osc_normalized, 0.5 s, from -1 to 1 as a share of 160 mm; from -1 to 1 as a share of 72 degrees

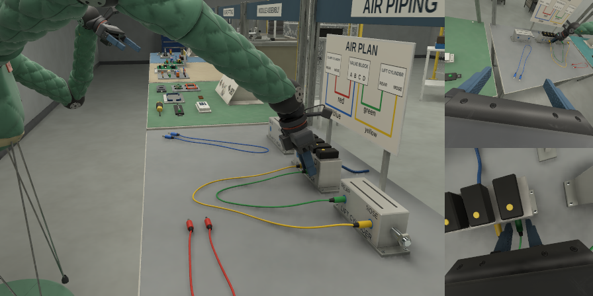R 782 -725 54, 33 -13 -93, -36 -93 0, 28. L 578 60 319, 53 -66 -53, -72 -69 13, 110. Camera 102 -1423 434, 48 81 -32, 86 -51 0

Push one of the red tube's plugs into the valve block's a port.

[-0.269, -0.031, 0.257, -0.074, 0.025, 0.095, 0.49, -0.002, 0.000, 0.001, 0.000, 0.000, 0.000, -1.00]
